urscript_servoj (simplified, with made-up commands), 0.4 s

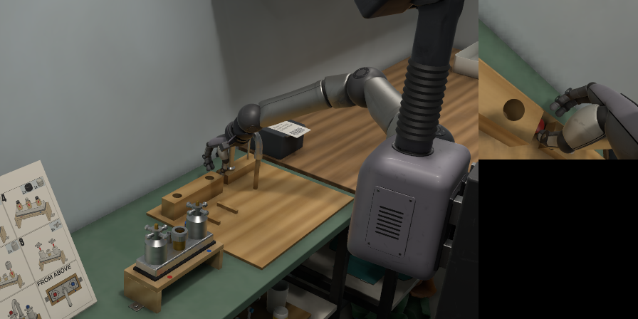R joints 101 52 49 74 -108 -34 56, 616 -344 53, 0 0 -100, 96 -29 0, 31, tips 13 17 105, 20 61 105, 6 61 105, -8 34 56. Torso joints 772. Base. Camera -210 1127 928, 41 -79 -45, -87 -49 7
servoj([1.7573, 0.9138, 0.8630, 1.2886, -1.8850, -0.5886, 0.9851])
rq_move(156)
set_thumb([0.013, 0.017, 0.105])
set_index([0.020, 0.061, 0.105])
set_middle([0.006, 0.061, 0.105])
set_ring([-0.008, 0.034, 0.056])
set_torso([0.772])
set_base([0.000, 0.000, 0.0000])

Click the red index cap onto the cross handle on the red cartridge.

servoj([1.7386, 0.9004, 0.8589, 1.2737, -1.8913, -0.5744, 0.9882])
set_index([0.020, 0.062, 0.106])
set_base([0.000, 0.000, 0.0001])
